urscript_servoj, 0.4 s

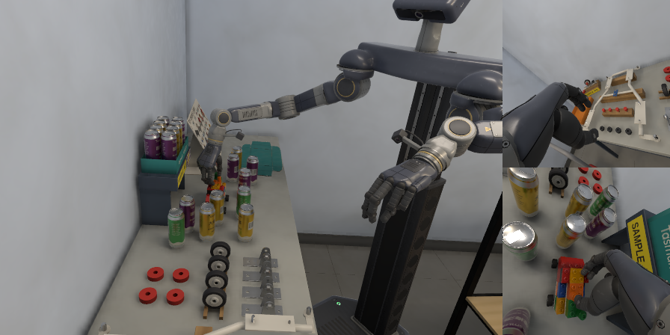R joints 71 63 -82 64 73 -69 -36, 484 -460 949, -27 -14 -95, 86 41 -30, 38, tips 15 20 124, 24 74 125, 6 74 126, -10 41 66, -21 39 60. L joints 80 99 -93 125 41 -48 70, 493 269 1192, 37 0 -93, -93 0 -37, 41, tips 15 -19 124, 24 -75 126, 7 -75 126, -10 -40 66, -21 -39 60. Torso joints 716. Base. Camera 1070 632 1568, -52 -75 -42, -84 54 6
servoj([1.2446, 1.0963, -1.4246, 1.1221, 1.2724, -1.2025, -0.6264]) # right
rq_move(153) # right
set_thumb([0.015, 0.020, 0.124]) # right
set_index([0.024, 0.074, 0.125]) # right
set_middle([0.006, 0.074, 0.126]) # right
set_ring([-0.010, 0.041, 0.066]) # right
set_little([-0.021, 0.039, 0.060]) # right
servoj([1.4017, 1.7244, -1.6204, 2.1871, 0.7220, -0.8342, 1.2168]) # left
rq_move(145) # left
set_thumb([0.015, -0.019, 0.124]) # left
set_index([0.024, -0.075, 0.126]) # left
set_middle([0.007, -0.075, 0.126]) # left
set_ring([-0.010, -0.040, 0.066]) # left
set_little([-0.021, -0.039, 0.060]) # left
set_torso([0.716])
set_base([0.000, 0.000, 0.0000])

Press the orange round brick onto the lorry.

servoj([1.2510, 1.0994, -1.4208, 1.1332, 1.2738, -1.2104, -0.6215]) # right
rq_move(157) # right
set_thumb([0.018, 0.023, 0.124]) # right
set_index([0.024, 0.075, 0.125]) # right
set_ring([-0.010, 0.041, 0.065]) # right
set_little([-0.021, 0.039, 0.059]) # right
servoj([1.4017, 1.7252, -1.6195, 2.1884, 0.7223, -0.8356, 1.2175]) # left
rq_move(144) # left
set_thumb([0.015, -0.018, 0.124]) # left
set_middle([0.006, -0.075, 0.126]) # left
set_little([-0.021, -0.039, 0.059]) # left
set_base([0.000, 0.000, -0.0001])
